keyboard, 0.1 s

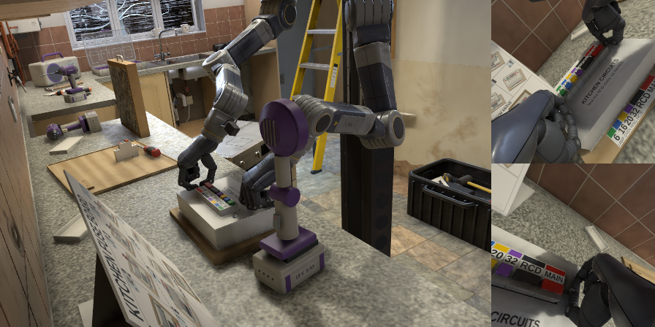R -164 430 925, 0 100 0, -96 0 -30, 0, tips 16 36 104, 19 54 106, 7 45 63, -10 42 56, -22 42 51. L -7 432 787, -1 100 0, 99 1 16, 0, tips 18 -40 104, 19 -53 104, 7 -44 70, -10 -41 62, -21 -40 56. Base. Camera 1402, -4 37 93, 99 10 0

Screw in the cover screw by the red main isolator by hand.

R> e3
